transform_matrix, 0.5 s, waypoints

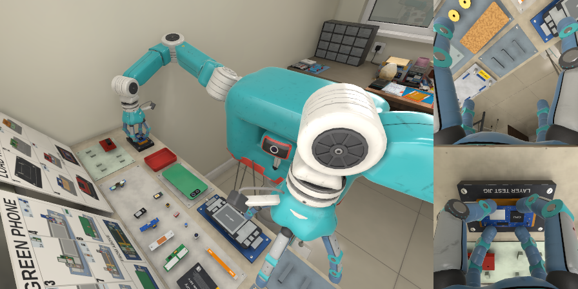R 294 -520 36, 0 1 -100, 76 66 0, 35, tips 0 -23 123, 25 0 123, 0 25 123, -25 0 123. L 416 167 238, 0 0 -100, 0 -100 0, 126, tips 0 73 123, 73 0 123, 0 -73 123, -73 0 123. Base. Camera 622 195 565, -59 -52 -62, -67 74 2
right matrix: -0.656 0.755 -0.005 0.294 0.755 0.656 0.009 -0.520 0.010 0.002 -1.000 0.036; gripper: 0.035; thumb: 0.000 -0.023 0.123; index: 0.025 0.000 0.123; middle: 0.000 0.025 0.123; ring: -0.025 0.000 0.123
left matrix: 1.000 0.003 0.000 0.416 0.003 -1.000 -0.002 0.167 0.000 0.002 -1.000 0.238; gripper: 0.126; thumb: 0.000 0.073 0.123; index: 0.073 0.000 0.123; middle: 0.000 -0.073 0.123; ring: -0.073 0.000 0.123
base: 0.000 0.000 0.000

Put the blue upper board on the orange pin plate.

right matrix: -0.656 0.755 -0.004 0.294 0.755 0.656 0.010 -0.520 0.010 0.003 -1.000 0.036; gripper: 0.041; thumb: 0.000 -0.028 0.123; index: 0.028 0.000 0.123; middle: 0.000 0.028 0.123; ring: -0.028 0.000 0.123
left matrix: 1.000 0.003 0.000 0.416 0.003 -1.000 -0.001 0.167 0.000 0.001 -1.000 0.238
